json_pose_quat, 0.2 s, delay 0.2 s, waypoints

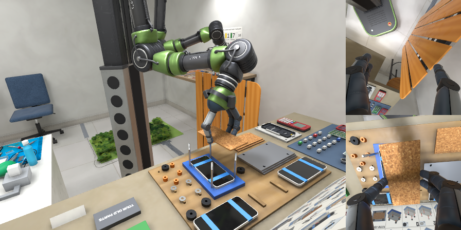R 379 -410 134, 0 1 -100, 73 68 1, 66, tips 0 -42 146, 12 42 147, -12 42 146. L 372 261 210, 1 0 -100, 38 92 0, 126, tips 0 75 145, 12 -74 147, -12 -74 147. Base. Camera 377 -976 429, -23 90 -37, 97 22 -7
{"right": {"position": [0.379, -0.410, 0.134], "rotation": [0.001, -0.397, -0.918, -0.004], "gripper": 0.066, "thumb": [0.000, -0.042, 0.146], "index": [0.012, 0.042, 0.147], "middle": [-0.012, 0.042, 0.146]}, "left": {"position": [0.372, 0.261, 0.210], "rotation": [0.003, 0.195, 0.981, 0.001], "gripper": 0.126, "thumb": [0.000, 0.075, 0.145], "index": [0.012, -0.074, 0.147], "middle": [-0.012, -0.074, 0.147]}, "base": [0.000, 0.000, 0.000]}

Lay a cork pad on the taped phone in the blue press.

{"right": {"position": [0.367, -0.434, 0.130], "rotation": [0.001, -0.429, -0.903, 0.000], "gripper": 0.051, "thumb": [0.000, -0.036, 0.145], "index": [0.012, 0.037, 0.146], "middle": [-0.012, 0.038, 0.146]}, "left": {"rotation": [0.002, 0.195, 0.981, 0.001]}, "base": [0.000, 0.000, 0.001]}
